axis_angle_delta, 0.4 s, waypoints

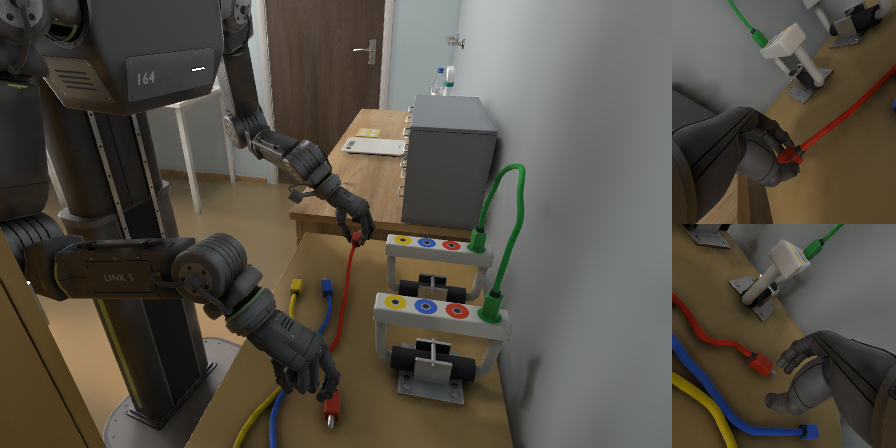R 470 -227 813, 14 -15 -98, 97 21 11, 34, tips 13 16 104, 20 62 105, 5 62 105, -8 34 55, -18 33 50. L 396 160 809, 16 3 -99, -99 -3 -17, 15, tips 12 -25 104, 19 -52 105, 5 -52 105, -8 -34 48, -18 -35 43. Base. Camera 639 -521 1246, -34 80 -49, 92 40 0

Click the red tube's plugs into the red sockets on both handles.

right position: 1.9 1.4 -1.1; rotation: 0.79 -0.61 0.05 0.4; gripper: 3.7; thumb: 0.0 -0.2 0.0; index: 0.0 0.2 0.0; middle: 0.0 0.2 0.0; ring: 0.0 0.0 0.0; little: 0.0 0.0 0.0
left position: 0.0 -0.1 -0.1; rotation: 0.38 -0.03 0.93 0.4; gripper: 0.1; thumb: 0.2 -1.9 -0.6; index: -0.1 1.0 -0.3; middle: 0.0 0.9 -0.4; ring: 0.0 -0.1 -0.1; little: 0.0 0.1 0.1
base: 0.0 0.0 0.0
